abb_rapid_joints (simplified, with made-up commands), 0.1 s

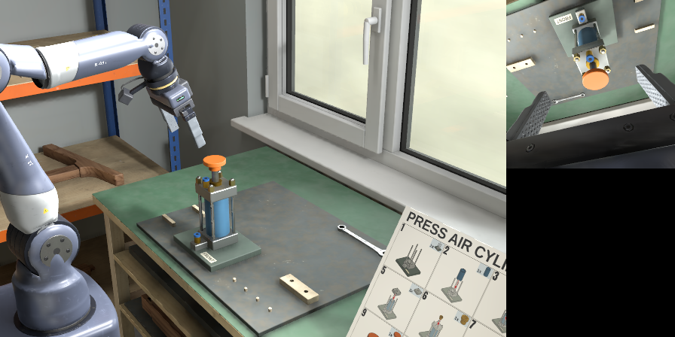R joints -6 -6 93 -2 73 7, 404 28 321, 34 0 -94, 1 100 0, 109. Torso joints 391. Base. Camera -233 -1166 826, 52 76 -40, 82 -57 -2
MoveAbsJ [-5.9,-5.8,93.0,-2.0,73.3,6.7], v10, fine, tool0;
g_MoveTo 109.4;
Set_torso [390.6];
Set_base [0.0,0.0,0.0];

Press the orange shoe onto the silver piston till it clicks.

Stop;
